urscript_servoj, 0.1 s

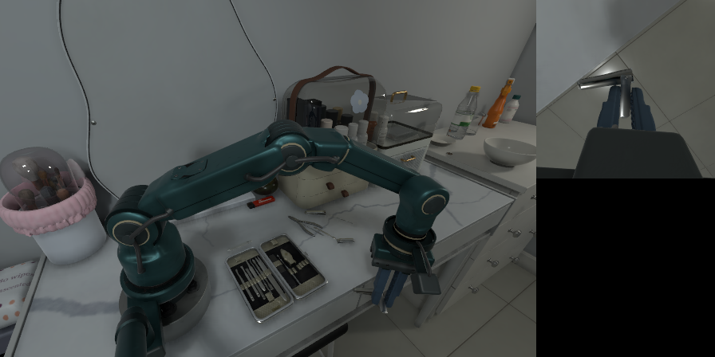R joints 21 59 57 -1 64 -68, 352 -179 756, 0 -1 -100, 74 -68 1, 11. Camera 41 -320 1180, 39 76 -52, 89 -45 0
servoj([0.3624, 1.0329, 0.9885, -0.0106, 1.1157, -1.1872])
rq_move(221)

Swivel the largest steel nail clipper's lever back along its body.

servoj([0.3798, 0.9962, 1.0458, 0.0152, 1.0623, -1.2070])
rq_move(255)
